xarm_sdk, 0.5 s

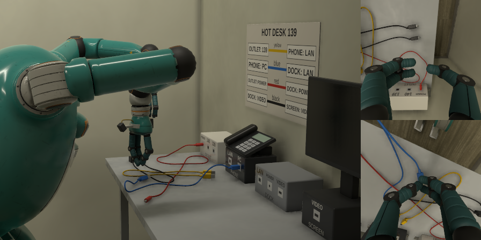R 362 74 67, 0 -3 -100, -43 90 -3, 0, tips 0 -5 143, 12 3 146, -12 5 146. L 457 359 159, 0 0 -100, 6 100 0, 19, tips 0 19 130, 12 -17 131, -12 -18 131. Base. Camera 22 -1517 471, 28 95 -17, 96 -28 0
right.set_servo_cartesian([362.2, 73.6, 67.0, -178.2, -0.6, -154.8])
right.set_gripper_position(0)
right.move_thumb(0.0, -4.7, 143.4)
right.move_index(11.5, 3.4, 145.9)
right.move_middle(-11.5, 4.9, 145.5)
left.set_servo_cartesian([457.2, 359.1, 159.4, 180.0, -0.3, 176.3])
left.set_gripper_position(130)
left.move_thumb(0.0, 19.0, 129.9)
left.move_index(11.5, -17.1, 130.9)
left.move_middle(-11.5, -17.8, 130.7)
base.move(0.0, 0.0, 0.0)

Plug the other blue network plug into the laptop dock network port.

right.set_servo_cartesian([372.6, 107.4, 67.4, -159.1, -0.6, -155.0])
right.set_gripper_position(83)
right.move_thumb(0.0, -15.1, 145.6)
right.move_index(11.5, 13.9, 146.5)
right.move_middle(-11.5, 14.3, 146.5)
left.set_servo_cartesian([457.3, 359.5, 158.9, 180.0, -0.3, 176.3])
left.set_gripper_position(128)
left.move_thumb(0.0, 19.4, 129.5)
left.move_index(11.5, -17.0, 131.0)
left.move_middle(-11.5, -17.5, 130.6)
base.move(0.1, 0.0, 0.0)
